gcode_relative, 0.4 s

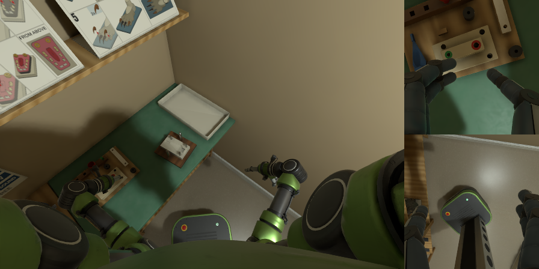R 326 -332 107, 6 -4 -100, -54 -84 0, 126, tips 0 -75 146, 12 74 147, -12 74 147. L 359 432 140, 34 28 -90, 37 -92 -14, 44, tips 0 31 146, 12 -30 146, -12 -30 147. Base. Camera 99 -6 970, 50 -5 -86, -9 -100 0

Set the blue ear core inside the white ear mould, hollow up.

T2 G91 G1 X-37.9 Y87.8 Z-25.6 A-4.4 B6.2 C7.4 S43.7
